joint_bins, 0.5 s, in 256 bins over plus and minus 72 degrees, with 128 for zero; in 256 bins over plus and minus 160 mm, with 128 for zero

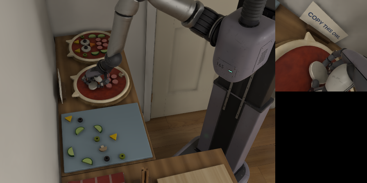R joints 134 35 -19 110 44 29 -27, 414 -438 23, 0 0 -100, 50 -87 0, 21, tips 14 17 90, 14 63 91, 5 38 53, -8 36 47. Torso joints 824. Base. Camera 929 390 987, -48 -50 -72, -73 68 1

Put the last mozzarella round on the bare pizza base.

127 128 129 127 128 128 128 19 128 129 129 128 127 128 128 128 128 128 128 128 128 128 128 128
